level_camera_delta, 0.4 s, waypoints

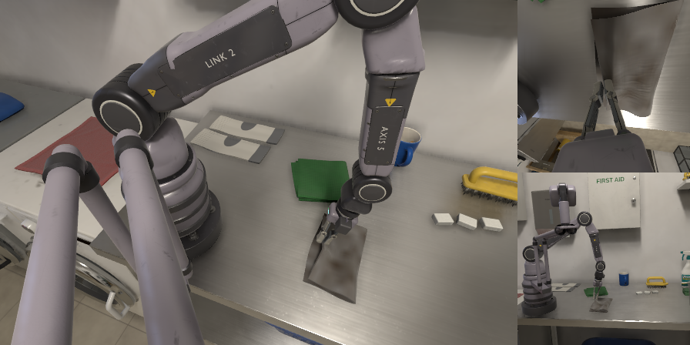R 145 517 313, -20 98 5, 95 21 -23, 3. Camera 569, 0 71 70, 100 0 0

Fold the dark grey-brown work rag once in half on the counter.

R481518506500500500502
